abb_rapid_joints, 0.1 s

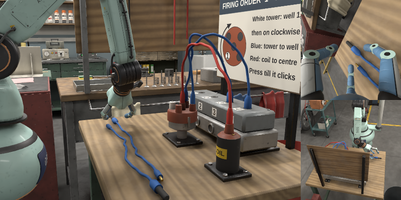R joints -2 31 132 85 48 14, 340 201 57, 2 74 -67, -3 -67 -74, 73, tips 0 -44 146, 38 22 147, -38 22 147. Torso joints 290. Base. Camera 102 -856 326, 33 92 -21, 94 -34 -1
MoveAbsJ [-2.3,30.8,132.3,84.7,47.9,14.0], vmax, fine, tool0;
g_MoveTo 72.7;
Set_thumb [0.0,-44.4,146.3];
Set_index [38.2,22.2,146.8];
Set_middle [-38.3,22.3,146.5];
Set_torso [289.6];
Set_base [0.0,0.0,0.0];

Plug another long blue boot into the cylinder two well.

MoveAbsJ [-2.3,30.9,132.3,85.1,47.8,13.6], vmax, fine, tool0;
g_MoveTo 72.8;
Set_thumb [0.0,-44.5,146.2];
Set_index [38.3,22.4,146.7];
Set_middle [-38.3,22.3,146.4];
